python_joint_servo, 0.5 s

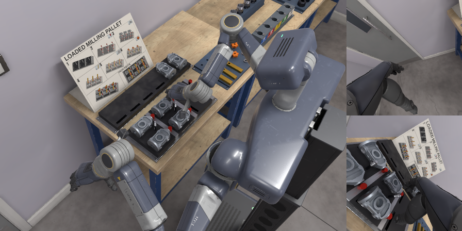R joints 20 95 -105 114 52 -94 88, 433 -91 122, 2 -35 -94, 100 6 0, 75, tips 15 2 124, 24 92 125, 6 91 125, -10 41 64, -22 39 58. L joints 87 87 -60 107 72 -98 31, 403 439 271, -13 7 -99, -93 -35 10, 96, tips 15 12 123, 21 -106 124, 4 -106 125, -13 -107 122, -28 -104 102. Torso joints 615. Base. Camera -4 662 1215, 31 -50 -81, -83 -56 3
right.servo_j([0.344, 1.666, -1.838, 1.997, 0.901, -1.634, 1.537])
right.gripper.move(0.075)
right.move_thumb(0.015, 0.002, 0.124)
right.move_index(0.024, 0.092, 0.125)
right.move_middle(0.006, 0.091, 0.125)
right.move_ring(-0.010, 0.041, 0.064)
right.move_little(-0.022, 0.039, 0.058)
left.servo_j([1.516, 1.514, -1.046, 1.865, 1.253, -1.702, 0.536])
left.gripper.move(0.096)
left.move_thumb(0.015, 0.012, 0.123)
left.move_index(0.021, -0.106, 0.124)
left.move_middle(0.004, -0.106, 0.125)
left.move_ring(-0.013, -0.107, 0.122)
left.move_little(-0.028, -0.104, 0.102)
torso.move(0.615)
base.move(0.000, 0.000, 0.000)

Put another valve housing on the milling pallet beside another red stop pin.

right.servo_j([0.707, 1.759, -1.878, 1.995, 0.837, -1.087, 1.018])
right.gripper.move(0.074)
right.move_middle(0.007, 0.091, 0.125)
right.move_ring(-0.010, 0.040, 0.066)
right.move_little(-0.021, 0.039, 0.059)
left.servo_j([1.516, 1.515, -1.045, 1.862, 1.254, -1.703, 0.534])
torso.move(0.614)
